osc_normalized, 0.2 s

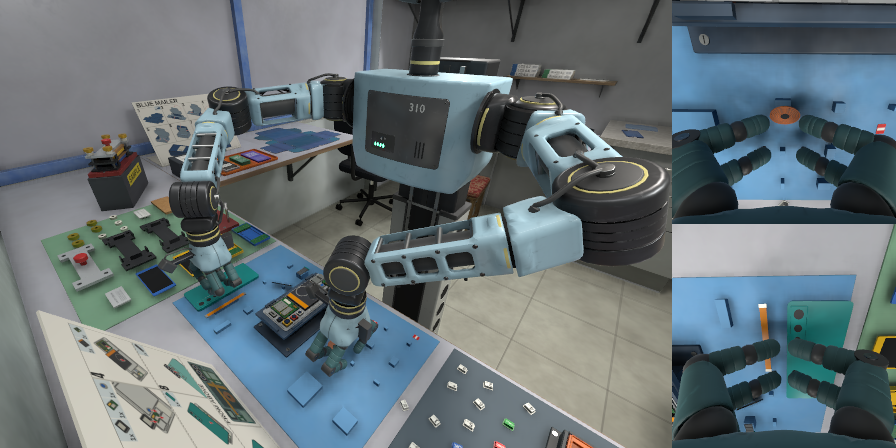R 526 -172 36, 0 0 -100, 0 -100 0, 6, tips 18 -11 109, 19 11 109, -19 11 109, -19 -11 109. L 447 120 2, 0 -6 -100, -100 0 0, 25, tips 19 21 109, 19 -20 109, -19 -20 109, -19 20 109. Base. Camera 725 354 506, -64 -57 -52, -67 74 0

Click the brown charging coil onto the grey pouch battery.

[-0.004, -0.085, 0.006, 0.000, 0.000, 0.000, 0.88, 0.000, 0.000, 0.000, 0.000, 0.000, 0.000, 0.000, 0.000, 0.000, 0.000, 0.000, 0.000, -0.001, -0.003, -0.005, 0.000, 0.000, 0.000, 0.61, 0.000, -0.020, -0.002, 0.000, 0.016, 0.000, 0.000, 0.016, 0.000, 0.000, -0.016, 0.000, 0.000, 0.000, 0.000]
